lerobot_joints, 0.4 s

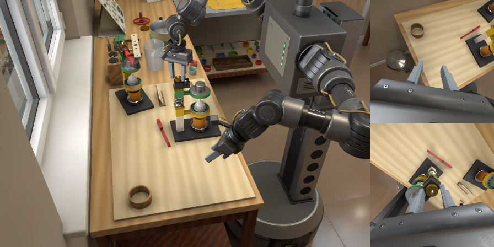R joints 130 -10 -129 81 -49 46 -51, 538 16 303, 0 0 -100, 82 -57 0, 38. L joints 120 81 -112 121 -59 4 -82, 488 413 246, 47 -33 -82, -58 -82 0, 44. Torso joints 720. Base. Camera 700 1213 1046, -12 -76 -63, -99 17 -2
{"right_j1.pos": 130.5, "right_j2.pos": -10.1, "right_j3.pos": -129.0, "right_j4.pos": 80.9, "right_j5.pos": -48.9, "right_j6.pos": 46.1, "right_j7.pos": -51.5, "right_grip.pos": 34, "left_j1.pos": 119.9, "left_j2.pos": 80.6, "left_j3.pos": -112.2, "left_j4.pos": 121.3, "left_j5.pos": -59.0, "left_j6.pos": 4.0, "left_j7.pos": -82.0, "left_grip.pos": 40, "t1.pos": 720.0, "forward.pos": 0.0, "left.pos": 0.0, "turn_left.pos": 0.0}

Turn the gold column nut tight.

{"right_j1.pos": 130.6, "right_j2.pos": -10.0, "right_j3.pos": -129.1, "right_j4.pos": 81.1, "right_j5.pos": -48.3, "right_j6.pos": 46.1, "right_j7.pos": -105.9, "right_grip.pos": 34, "left_j1.pos": 120.0, "left_j2.pos": 80.7, "left_j3.pos": -112.1, "left_j4.pos": 121.3, "left_j5.pos": -59.0, "left_j6.pos": 4.0, "left_j7.pos": -82.0, "left_grip.pos": 40, "t1.pos": 719.5, "forward.pos": 0.0, "left.pos": 0.0, "turn_left.pos": 0.0}
